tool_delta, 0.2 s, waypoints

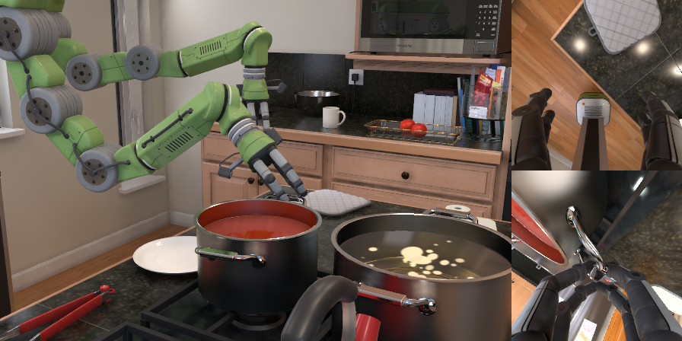R 72 317 1036, 58 64 -50, 15 52 84, 0, tips 19 -9 145, 18 3 144, -18 4 146, -18 -6 146. L -5 292 1550, 0 100 0, 23 0 -97, 126, tips 18 74 147, 18 -74 147, -18 -74 147, -18 74 147. Camera 484, 0 25 97, 100 0 0

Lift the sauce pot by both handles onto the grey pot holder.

R508514470491492492500t500518490i500474482m500469479r500531480 L499498500500500500500
